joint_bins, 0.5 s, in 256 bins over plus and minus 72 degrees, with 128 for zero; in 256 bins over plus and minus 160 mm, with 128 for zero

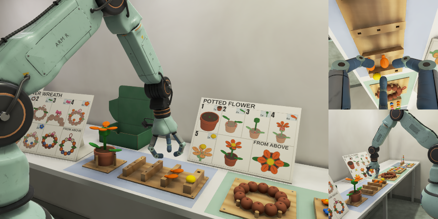R joints 11 35 101 -13 30 39, 510 -133 94, 10 -16 -98, 77 -61 18, 44, tips 0 -30 133, 26 15 133, -26 15 132. Torso joints 281. Base. Camera -310 -501 457, 88 42 -21, 44 -90 3

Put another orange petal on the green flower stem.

130 141 113 119 141 119 79 128 128 128 128 128 128 128 128 128 128 128 128 128
